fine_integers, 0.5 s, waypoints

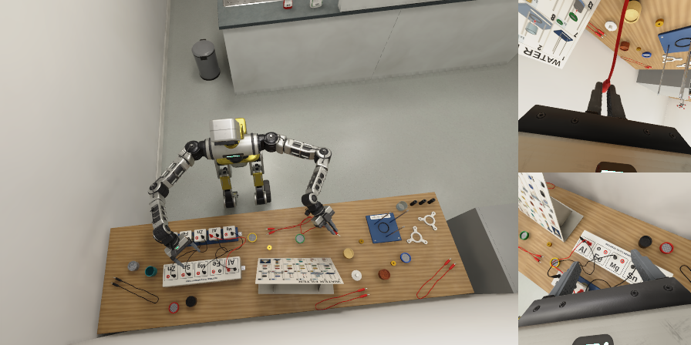R 635 -247 1086, 47 40 -79, 65 -76 0, 90. L 583 474 1085, 69 53 -50, -63 77 -5, 10. Base. Camera 859 144 2467, -42 -1 -91, 10 99 -5
63525,-24740,108569,-26077,-9582,-8917,9035,58333,47356,108542,-7345,19813,3621,1026,0,0,0

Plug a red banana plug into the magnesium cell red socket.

63502,-24775,108557,-26072,-9570,-8922,9035,59323,45418,127636,-2351,17023,4362,0,6,-4,-1
